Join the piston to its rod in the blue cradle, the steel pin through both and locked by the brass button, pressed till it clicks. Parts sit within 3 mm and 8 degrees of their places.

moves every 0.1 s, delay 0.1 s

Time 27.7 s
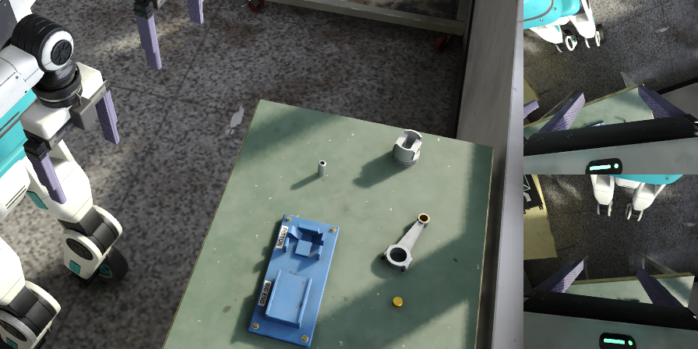C553 R432714416500600500548500588128e387658357 L464705482500600499548501588128e440634553

hold
B503500503
B509500513
B518500525
B528501538
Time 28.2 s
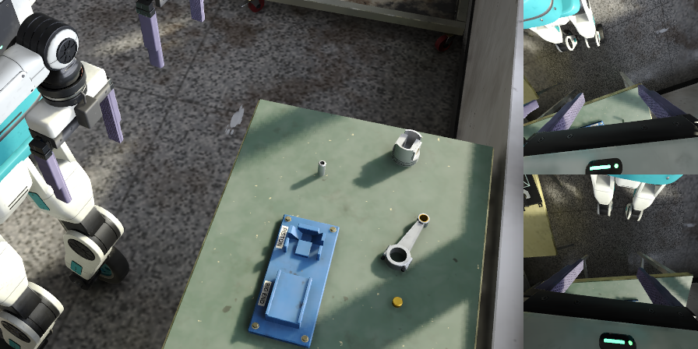C553 R437713417500600500545500589128e395658356 L467704484500600499544501590128e440634554

B537502549
R502501501 L501501501 B543502558
B548503565
L500500501 B552503571
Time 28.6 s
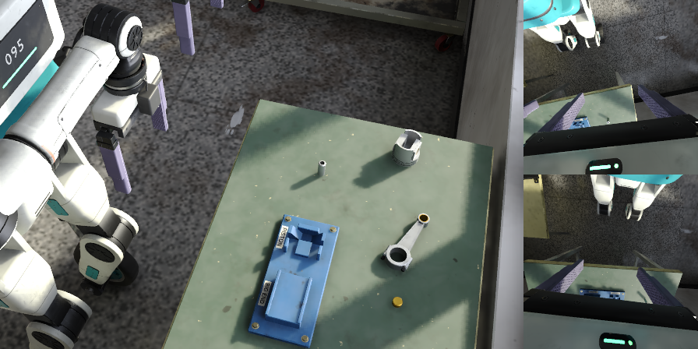C553 R461714425500600500529500596128e430658358 L479705496500600499529501596128e441634561

B555504575
B556504576
B555504575
B552504572
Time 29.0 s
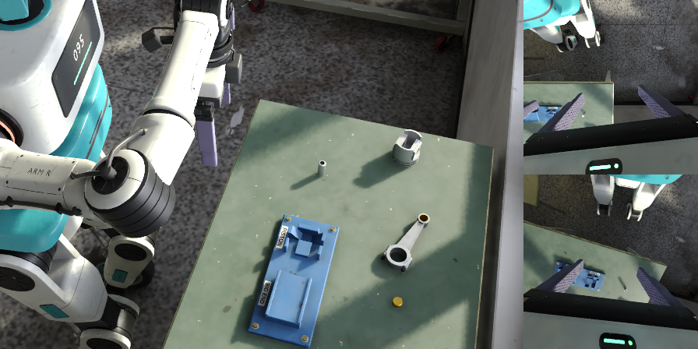C553 R491714441500600500507500600128e476658369 L492705514500600499506501600128e440634569

B549503566
B544502559
B537502550
B528501540
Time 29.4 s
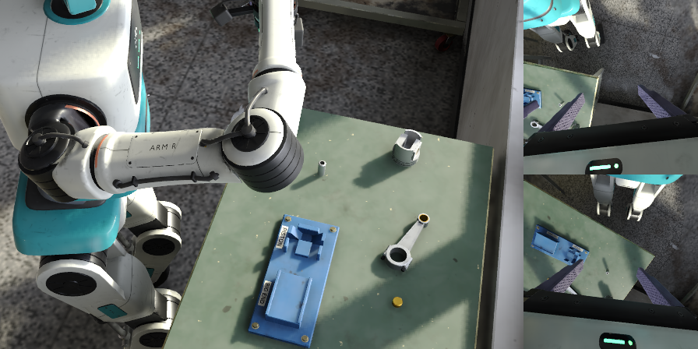C553 R512714459500600500488500599128e510658385 L500705531500600499488501599128e438634575

B520501528
L499499499 B511500515
R499499498
hold
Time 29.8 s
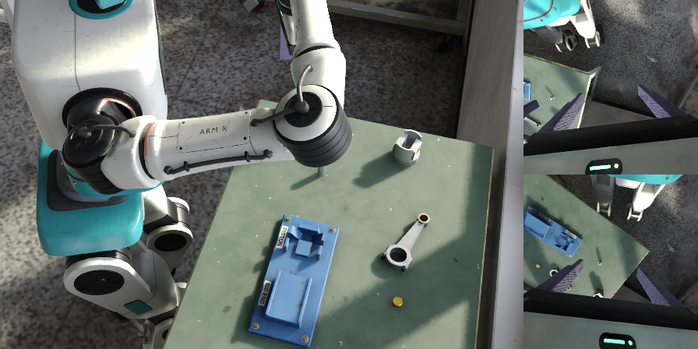C553 R517714465500600500483500599128e519658391 L501705536500600499482501598128e437634577

R499499499
L501500500
hold
hold
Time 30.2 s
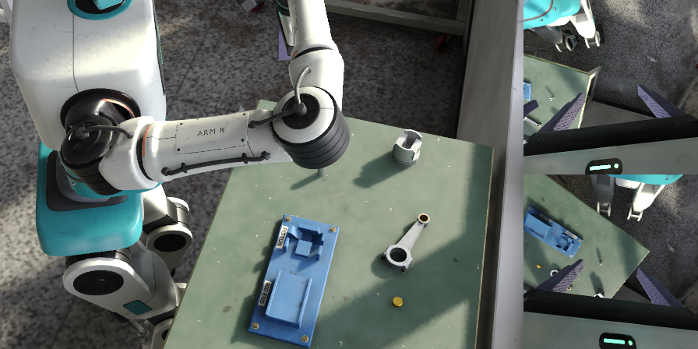C553 R517714464500600500483500599128e519658390 L501705536500600499482501598128e438634576

hold
hold
R508505501498503497460
R518511502496506494460
R531519503494511489460
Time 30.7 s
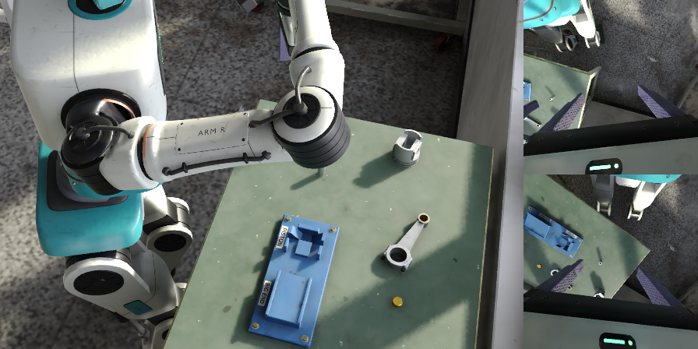C553 R519715464503600498486502599128e519658392 L501705536500600499482501598128e438634576

R543527504493516483500
R551531505492518479466
R554532505493519477500
R555532506494519476500
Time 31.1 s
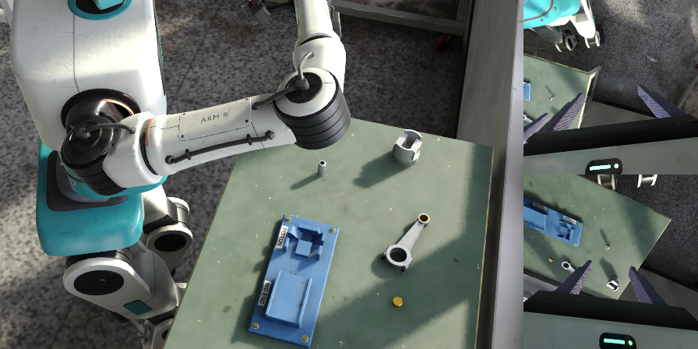C553 R538727466525595483512514598088e520660404 L501705536500600499482501598128e438634576

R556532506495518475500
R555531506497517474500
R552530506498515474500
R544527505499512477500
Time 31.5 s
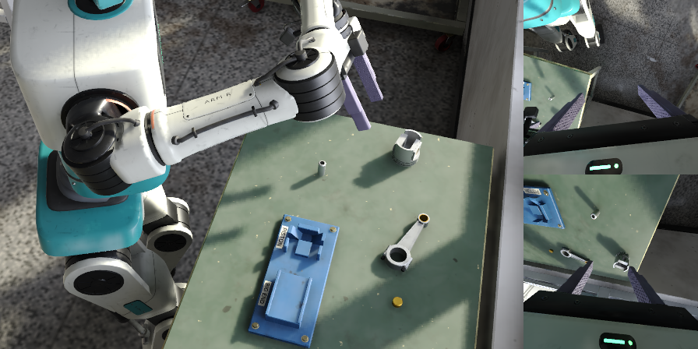C553 R561741469550580466543511590084e519668422 L501705536500600499482501598128e438634576

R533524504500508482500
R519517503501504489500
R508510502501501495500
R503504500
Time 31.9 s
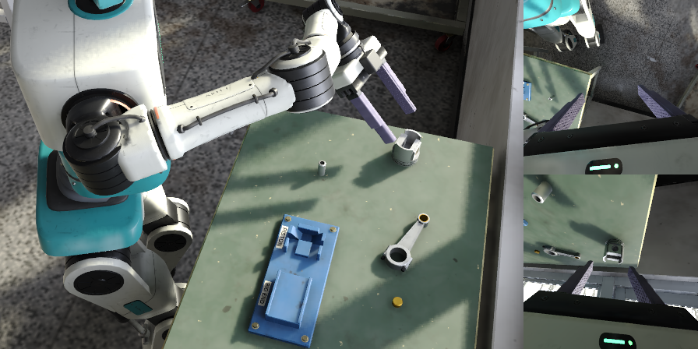C553 R573750470562567460554501584084e518676429 L501705536500600499482501598128e438634576

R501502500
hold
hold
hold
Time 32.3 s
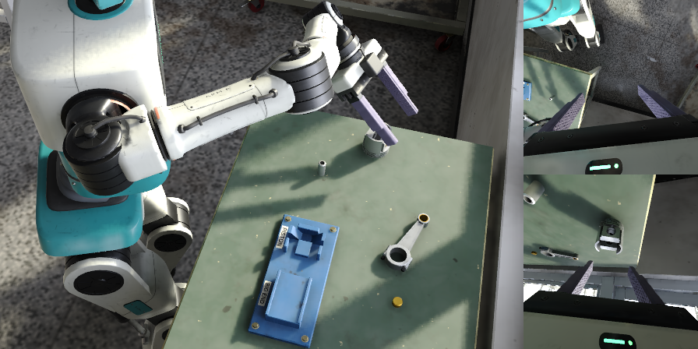C553 R574750470563567460554500584084e518676429 L501705536500600499482501598128e438634576

R493499503501501502500
R485499506503501504500
R474499511506500508500
R466500514507501511500
